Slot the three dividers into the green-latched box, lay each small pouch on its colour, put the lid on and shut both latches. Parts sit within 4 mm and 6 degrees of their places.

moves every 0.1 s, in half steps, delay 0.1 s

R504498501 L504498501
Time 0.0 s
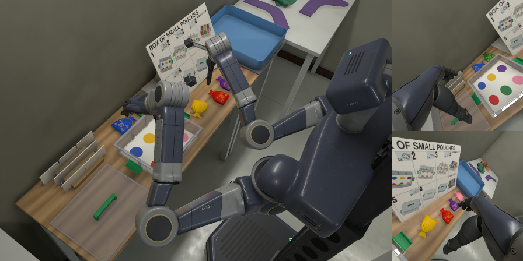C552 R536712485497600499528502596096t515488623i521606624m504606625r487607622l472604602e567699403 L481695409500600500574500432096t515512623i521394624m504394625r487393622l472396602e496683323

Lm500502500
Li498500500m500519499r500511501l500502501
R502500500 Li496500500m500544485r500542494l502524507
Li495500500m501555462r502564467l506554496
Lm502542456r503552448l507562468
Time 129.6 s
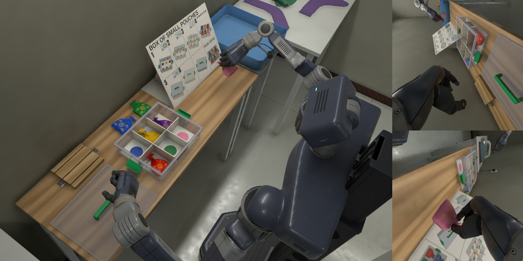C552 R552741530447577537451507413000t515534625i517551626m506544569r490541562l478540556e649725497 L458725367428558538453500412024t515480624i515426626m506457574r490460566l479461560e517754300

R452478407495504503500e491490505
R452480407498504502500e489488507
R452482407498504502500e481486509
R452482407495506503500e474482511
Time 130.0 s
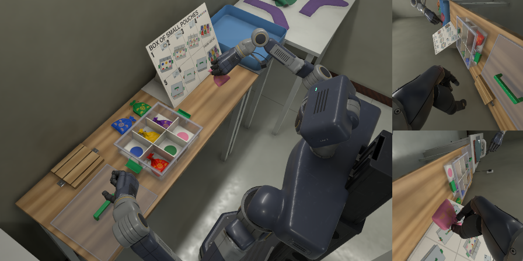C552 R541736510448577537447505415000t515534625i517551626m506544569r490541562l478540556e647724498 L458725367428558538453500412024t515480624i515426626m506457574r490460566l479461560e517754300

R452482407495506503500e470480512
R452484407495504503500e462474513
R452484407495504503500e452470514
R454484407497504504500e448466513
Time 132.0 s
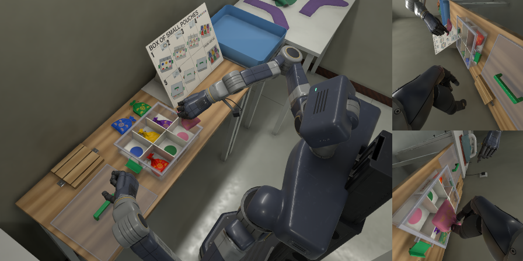C552 R510737451447577537438495422000t515534625i517551625m506544569r490541562l478540556e611706502 L458725367428558539453500412024t515480624i515426626m506457574r490460566l479461560e517754300

hold
hold
hold
hold
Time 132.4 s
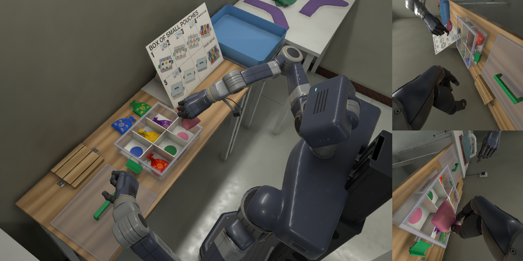C552 R510737452447577537438495422000t515534625i517551625m506544569r490541562l478540556e612706502 L458725367428558539453500412024t515480624i515426626m506457574r490460566l479461560e517754300

hold
hold
hold
hold
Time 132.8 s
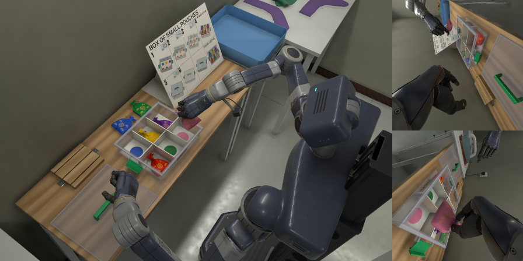C552 R510737452447577537438495422000t515534625i517551625m506544569r490541562l478540556e612706502 L458725367428558539453500412024t515480624i515426626m506457574r490460566l479461560e517754300

hold
hold
hold
hold
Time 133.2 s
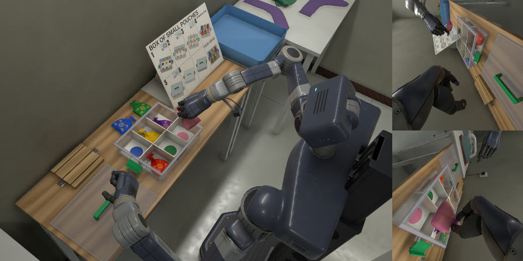C552 R510737452447577537438495422000t515534625i517551625m506544569r490541562l478540556e612706502 L458725367428558539453500412024t515480624i515426626m506457574r490460566l479461560e517754300

R502516500501498504500
R504534499503494510500
R504544499504494513500e518540502 Le500500500
R504546499504494513500
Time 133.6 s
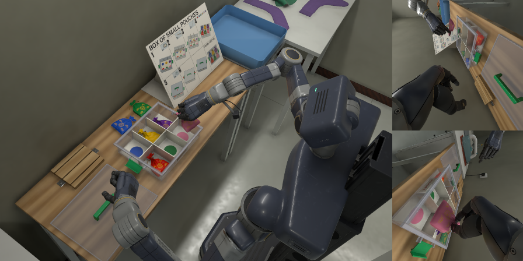C552 R510741452444574537440494421000t515534625i517551625m506544569r490541562l478540556e613710503 L458725367428558539453500412024t515480624i515426626m506457574r490460566l479461560e517754300

R504550499503496508500
R504552499501498504500
R502550498500498502500
R502548498
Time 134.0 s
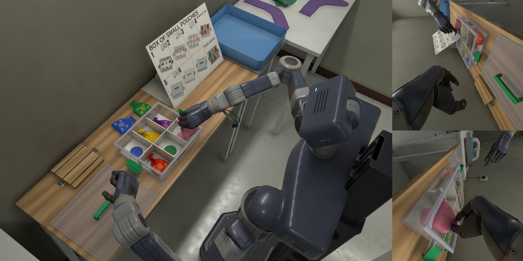C552 R510751451438570537442492419000t515534625i517551625m506544569r490541562l478540556e616720502 L458725367428558539453500412024t515480624i515426626m506457574r490460566l479461560e517754300

R502538498
R502528500
R504516501t500505498i500498499m500500501r500500501l501500501
Rt500499499i499506500m500500503r500500502l501499502
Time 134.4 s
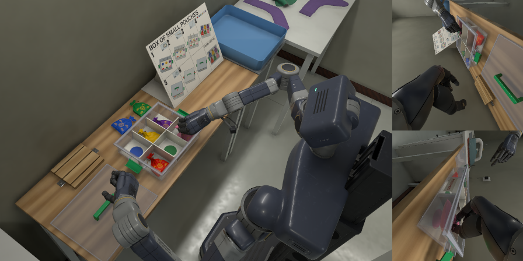C552 R510760451438570536443492418000t515534625i517551625m506544569r490541562l478540556e617727501 L458725367428558539453500412024t515480624i515426626m506457574r490460566l479461560e517754300

R502498498t500496500i498514501m500500505r500499503l501499503
Rt500495500i498512500r500499503
Ri499508500m500500502r500500502l500500502
Rl500500501
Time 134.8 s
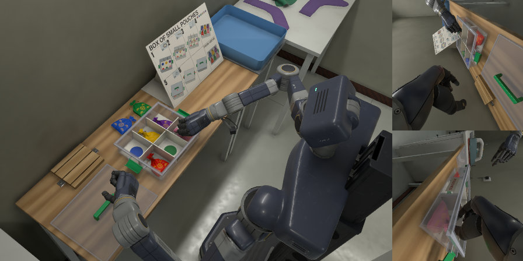C552 R510761451438570536443492418006t515532625i515562626m506544574r490540565l479539559e617728501 L458725367428558539453500412024t515480624i515426626m506457574r490460566l479461560e517754300

Rr500500501
hold
hold
R502486500t500496500i500504500
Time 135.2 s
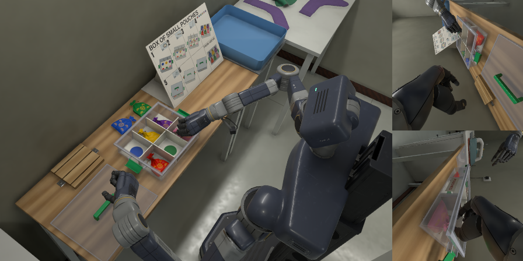C552 R510761451438570536443492418009t515530624i515564626m506544574r490540566l479539560e617728501 L458725367428558539453500412024t515480624i515426626m506457574r490460566l479461560e517754300

R502470500
R498454502e491456507
R491448509502500498500t501497500i500503500
R464458527503500496500t501490500i500511500
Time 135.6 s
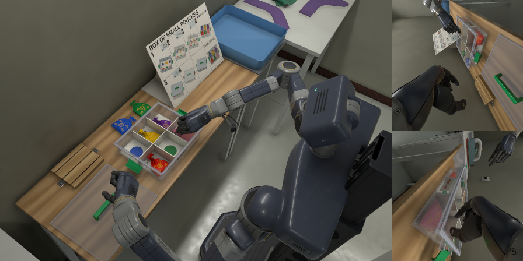C552 R509755451438570536443492418014t515526624i515567626m506544574r490540566l479539560e617723502 L458725367428558539453500412024t515480624i515426626m506457574r490460566l479461560e517754300

R437474546503500492500t500489500i500512500
R421486558505500493500
R417492561505500493500
R417496561505502491500t500498500
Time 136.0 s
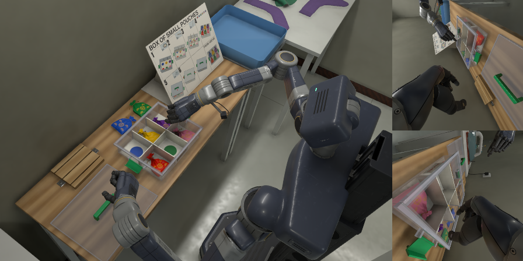C552 R497749461441571538443497418030t515516625i515579626m506544574r490540566l479539560e608712502 L458725367428558538453500412024t515480624i515426626m506457574r490460566l479461560e517754300

R419500562505502491500e430498478
R419502562507500491500e429502474
R419504562507500493500e426506468
R417508561505502493500
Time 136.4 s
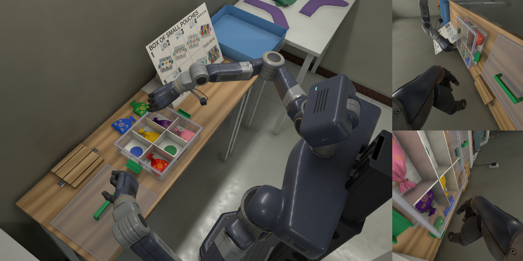C552 R479749474447574542442505419032t515514625i515580626m506544574r490540566l479539560e593711497 L458725367428558539453500412024t515480624i515426626m506457574r490460566l479461560e517753300

R421512560505502493500
R439532548505502493500
R459550535505502495500
R481552518
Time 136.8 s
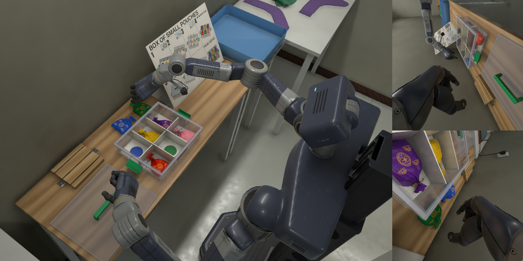C552 R462753487452576544442511419032t515514625i515580626m506544574r490540566l479539560e576714487 L458725367428558538453500412024t515480624i515426626m506457574r490460566l479461560e517754300

R497542508
R504522503
hold
hold
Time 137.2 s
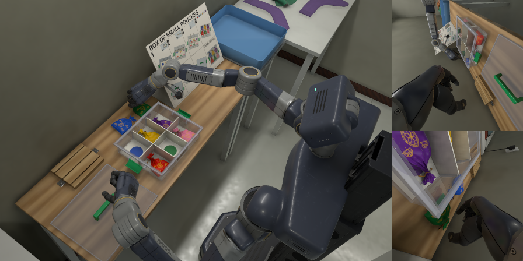C552 R459762489453576545442512420032t515514625i515580626m506544574r490540566l479539560e573719484 L458725367428558539453500412024t515480624i515426626m506457574r490460566l479461560e517754300

hold
R504512501e498502498
R506524501e498504500
R506526501e498514498
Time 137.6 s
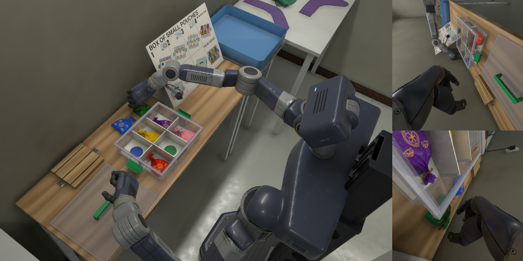C552 R459763489453576545442512420032t515514625i515580626m506544574r490540566l479539560e573719484 L458725367428558539453500412024t515480624i515426626m506457574r490460566l479461560e517753300

R504522501e501518496
R504520501e497514495
R504518501e497512495
R502512500e497506495
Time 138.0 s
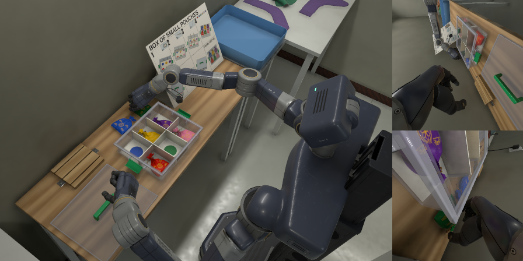C552 R460768489453576545442512420032t515514625i515580626m506544574r490540566l479539560e574722484 L458725367428558539453500412024t515480624i515426626m506457574r490460566l479461560e517754300

R504506501e496502497
hold
Rt500505500i501496500
Ri501495500
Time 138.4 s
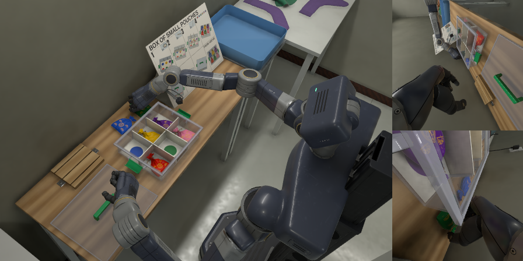C552 R460769489453576545442512420032t515514625i514579625m506544574r490540566l479539560e574722484 L458725367428558539453500412024t515480624i515426626m506457574r490460566l479461560e517754300

Rt500505500
Rt500505500i501495500
Ri501495500
Rt500504500i501495500
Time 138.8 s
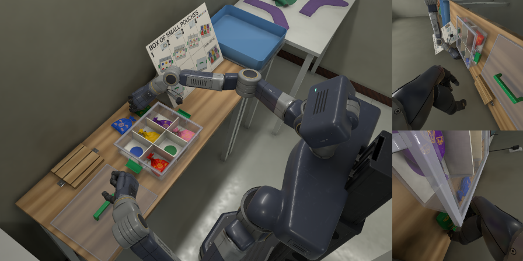C552 R460769489453576545442512420026t515519625i514577625m506544574r490540566l479539560e574722484 L458725367428558539453500412024t515480624i515426626m506457574r490460566l479461560e517754300

Rt500505500i501500500
Rt500505500
Rt500505500
Rt500505500
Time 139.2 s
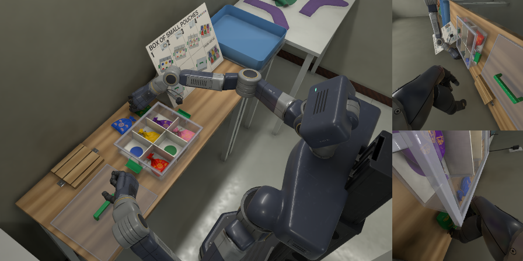C552 R460769489453576545442512420020t515525625i514576625m506544574r490540566l479539560e574722484 L458725367428558539453500412024t515480624i515426626m506457574r490460566l479461560e517754300

Rt500505500
Rt500505499
Rt500505499
Rt500504500
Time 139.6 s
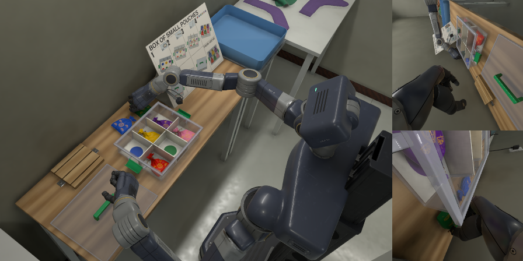C552 R460769489453576545442512420016t515530625i514577625m506544574r490540566l479539560e574722484 L458725367428558539453500412024t515480624i515426626m506457574r490460566l479461560e517754300

hold
Rt500503500
Rt500505500
hold
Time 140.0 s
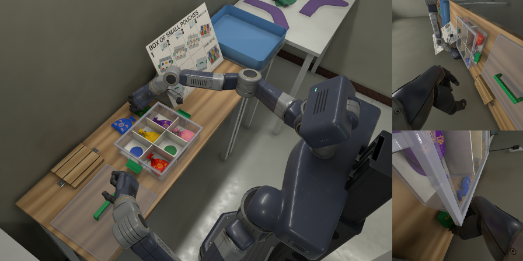C552 R460769489453576545442512420013t515533625i514577625m506544574r490540566l479539560e574722484 L458725367428558539453500412024t515480624i515426626m506457574r490460566l479461560e517754300

Rt501505499
Rt501506499
Ri501500500
hold
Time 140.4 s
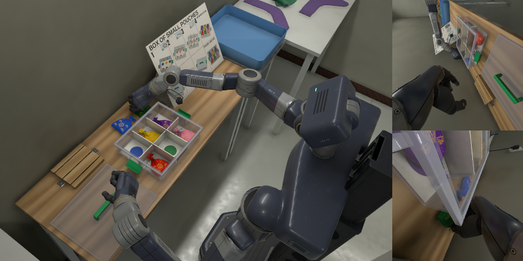C552 R460769489453576545442512420008t515537624i514577625m506544574r490540566l479539560e574722484 L458725367428558539453500412024t515480624i515426626m506457574r490460566l479461560e517754300

Rt500503500
Rt500504500
hold
Rt501506500
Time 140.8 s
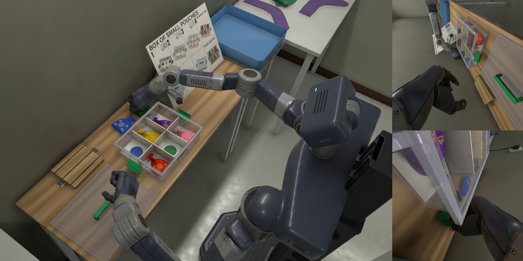C552 R460769489453576545442512420005t514540625i514578625m506544574r490540566l479539560e574722484 L458725367428558539453500412024t515480624i515426626m506457574r490460566l479461560e517754300

hold
hold
Ri501499500
Rt501506498i501494500m500500498r500500498l500500498
Rm500500497r500500497
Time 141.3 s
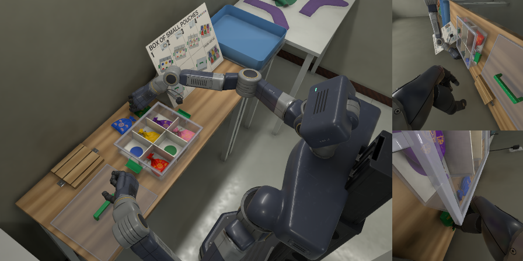C552 R460769489453576545442512420002t515543625i514578625m506544574r490540566l479539560e574722484 L458725367428558539453500412024t515480624i515426626m506457574r490460566l479461560e517754300

Rm500500497l500500497
Rm500500497r500501498
Rr500501498l501501498
hold
hold
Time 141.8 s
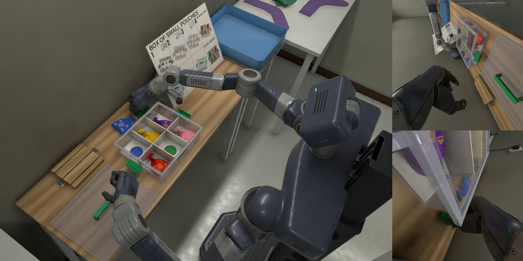C552 R460769489453576545442512420000t515547624i514575625m506544570r490541562l479540556e574722484 L458725367428558539453500412024t515480624i515426626m506457574r490460566l479461560e517754300

R504492501
R504478501
R504458499
R508442497
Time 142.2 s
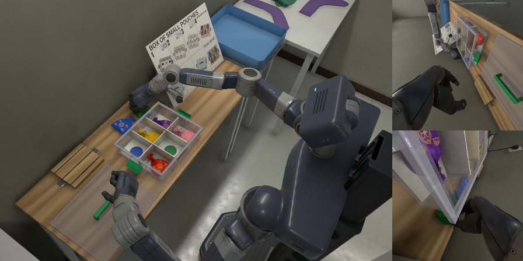C552 R460767489453576545442512420000t515547624i515573625m506544570r490541562l479540556e574721484 L458725367428558539453500412024t515480624i515426626m506457574r490460566l479461560e517754300

R509428493
R512422489498500502500
R522416475496502501500e514456516
R532416460495502503500e526450520
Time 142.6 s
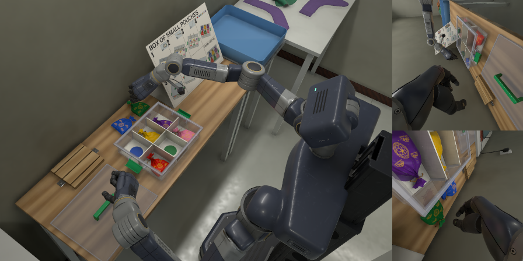C552 R462751487453576545441511420000t516549623i515572625m506544570r490541562l479540556e575715486 L458725367428558539453500412024t515480624i515426626m506457574r490460566l479461560e517754300

R544428442495502505500t500497501i500498500m500500505r500499504l500499504e535454525
R554446429494502503500t500495501i500496500e537462523
R557456421494502503500e539466522
R560472417494502503500i500496500e536472517
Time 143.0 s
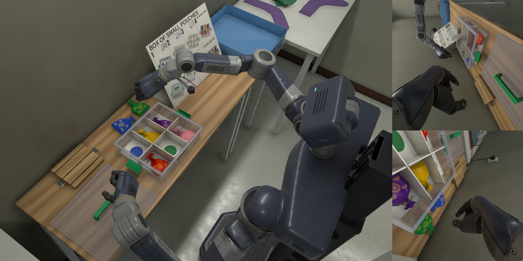C552 R471737473452576543440507420000t516546624i515570625m506544574r490540565l479539559e583704491 L458725367428558539453500412024t515480624i515426626m506457574r490460566l479461560e517753300

R560478415493500505500i500496500e533468513
R562488416494500503500e527470508
R562494416494502503500i500496500e522474505
R557498421494502503500i500496500e516476502
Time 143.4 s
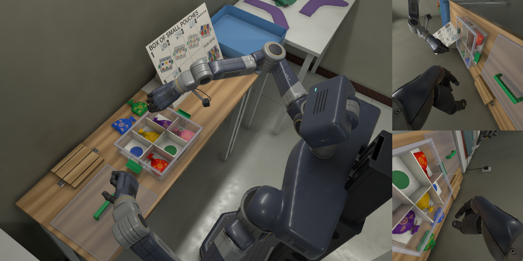C552 R484733454449576540439501421000t515544624i516566625m506544574r490540566l479539560e591697494 L458725367428558539453500412024t515480624i515426626m506457574r490460566l479461560e517754300

R535500454i500496500
Ri500496500
Ri500496500
R502498502500500500500t500492500i500499500
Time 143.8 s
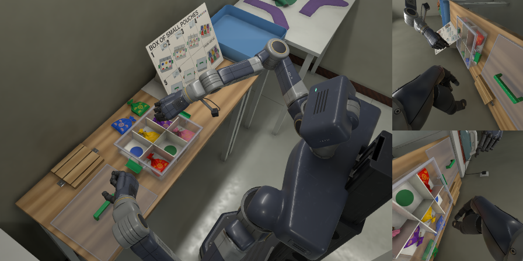C552 R490733446449576539439499421000t515544624i516561625m506544574r490540566l479539560e593693494 L458725367428558539453500412024t515480624i515426626m506457574r490460566l479461560e517754300

R492492513t499481500i499509500
R480488532502500498500t500476500i499518500
R462496555504498499500t500477500i500518500
R447506574504498499500e476526495
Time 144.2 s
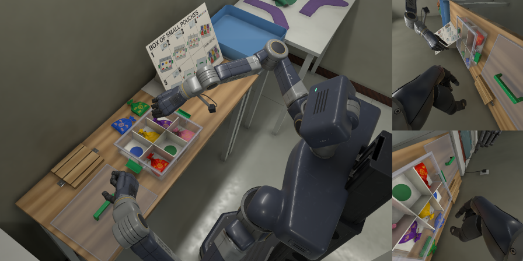C552 R486731451449576540439500421018t515525625i515572625m506544575r490540566l479539560e592694494 L458725367428558539453500412024t515480624i515426626m506457574r490460566l479461560e517754300

R440518583505498497500e471532492
R440524585505498497500i500501500e463536487
R442532581505498497500e458540482
R443540579506498497500e459544478
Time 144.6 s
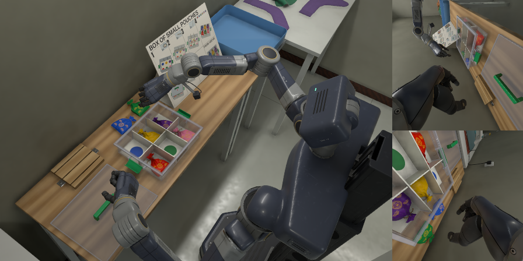C552 R473736469451577541440504420032t515514624i515579625m506544575r490540566l479539560e586701493 L458725367428558538453500412024t515480624i515426626m506457574r490460566l479461560e517754300

R445550575e453544473
R450560570506500499500
R460570559506498497500
R470576544506498497500
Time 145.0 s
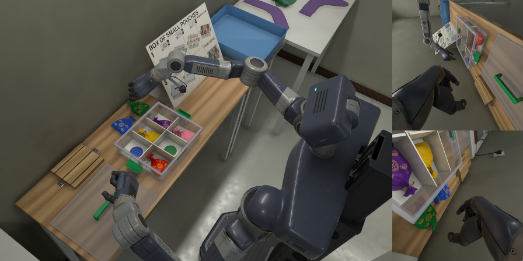C552 R461748485453577543441509420032t515514624i515579625m506544575r490540566l479539560e577710487 L458725367428558539453500412024t515480624i515426626m506457574r490460566l479461560e517754300

R484566526
R494548511504500501500
R501524504
hold
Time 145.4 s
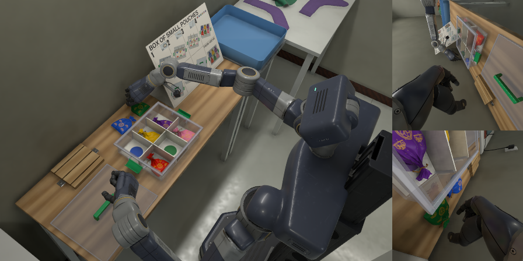C552 R457762490453576545442512419032t515514624i515579625m506544575r490540566l479539560e571718482 L458725367428558539453500412024t515480624i515426626m506457574r490460566l479461560e517754300

R504498501
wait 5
R504498499
hold
hold
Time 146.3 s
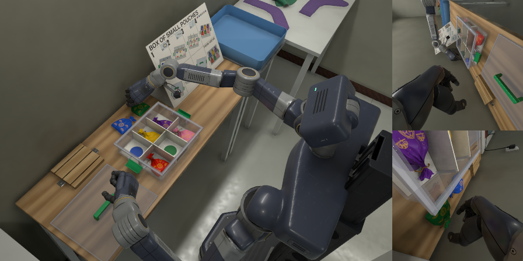C552 R457762490453576545442512419032t515514624i515579625m506544575r490540566l479539560e571719482 L458725367428558539453500412024t515480624i515426626m506457574r490460566l479461560e517754300

R502510500500496500500
R502522500500494500500
R504526501500494500500
R504524501
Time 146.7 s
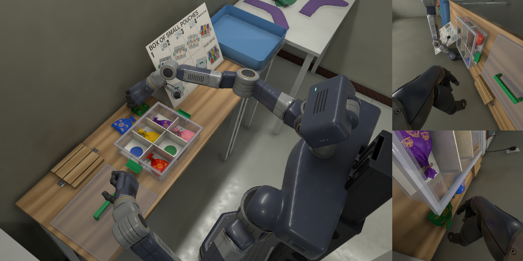C552 R457764490452576544444512418032t515514624i515579625m506544575r490540566l479539560e571720481 L458725367428558539453500412024t515480624i515426626m506457574r490460566l479461560e517754300

R502522500500498500500
R502518500
R502510498
Ri500501500e498498498
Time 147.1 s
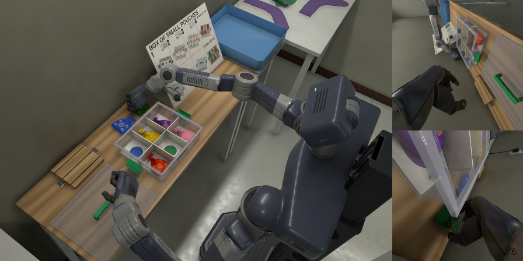C552 R457769490451576543445512417032t515514624i515579625m506544575r490540566l479539560e570723480 L458725367428558539453500412024t515480624i515426626m506457574r490460566l479461560e517754300

hold
Rt500505500i501496500
Ri501495500
Rt500505500
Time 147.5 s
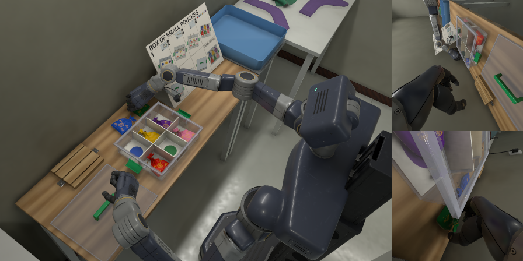C552 R457769490451576543445512417031t515515624i514578625m506544575r490540566l479539560e570723480 L458725367428558539453500412024t515480624i515426626m506457574r490460566l479461560e517754300

Rt500504500i501495500
Rt500504500
Rt499504500i500496500
Rt499504500i500496500
